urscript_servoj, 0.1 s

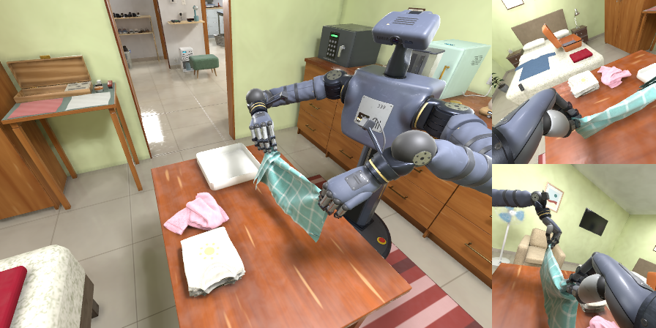R joints 63 47 -49 103 98 -44 -3, 568 -76 247, 11 60 -79, 59 60 54, 0, tips 15 39 124, 22 51 126, 2 47 126, -13 47 122, -28 48 109. L joints 90 49 -71 90 87 -68 35, 619 185 242, -8 -33 -94, -98 22 1, 0, tips 13 -42 124, 22 -53 126, 3 -49 125, -12 -47 122, -28 -49 109. Torso joints 571. Base. Camera 1033 412 679, -47 -65 -60, -81 59 0
servoj([1.0975, 0.8266, -0.8525, 1.8016, 1.7070, -0.7662, -0.0584]) # right
rq_move(255) # right
set_thumb([0.015, 0.039, 0.124]) # right
set_index([0.022, 0.051, 0.126]) # right
set_middle([0.002, 0.047, 0.126]) # right
set_ring([-0.013, 0.047, 0.122]) # right
set_little([-0.028, 0.048, 0.109]) # right
servoj([1.5634, 0.8587, -1.2412, 1.5690, 1.5247, -1.1803, 0.6079]) # left
rq_move(255) # left
set_thumb([0.013, -0.042, 0.124]) # left
set_index([0.022, -0.053, 0.126]) # left
set_middle([0.003, -0.049, 0.125]) # left
set_ring([-0.012, -0.047, 0.122]) # left
set_little([-0.028, -0.049, 0.109]) # left
set_torso([0.571])
set_base([0.000, 0.000, 0.0000])

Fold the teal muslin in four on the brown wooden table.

servoj([1.1281, 0.8351, -0.8854, 1.8010, 1.6163, -0.7594, 0.1023]) # right
set_thumb([0.020, 0.075, 0.105]) # right
set_index([0.018, 0.028, 0.115]) # right
set_middle([0.005, 0.037, 0.119]) # right
set_ring([-0.013, 0.046, 0.122]) # right
servoj([1.5629, 0.8159, -1.2408, 1.5041, 1.5230, -1.1773, 0.5594]) # left
set_thumb([0.020, -0.079, 0.104]) # left
set_index([0.019, -0.029, 0.115]) # left
set_middle([0.005, -0.040, 0.119]) # left
set_base([0.000, 0.000, -0.0001])
